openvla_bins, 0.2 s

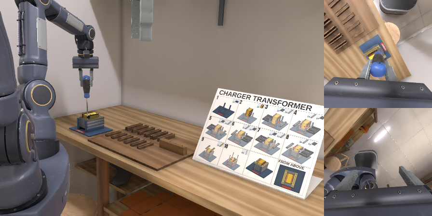R -40 -141 598, -3 97 25, 20 25 -95, 110. L -340 -110 1432, -4 96 28, -98 2 -19, 31. Base. Camera 493, 3 -97 -25

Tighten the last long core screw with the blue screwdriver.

128 128 128 128 128 128 255 128 127 128 126 125 128 51 128 128 128
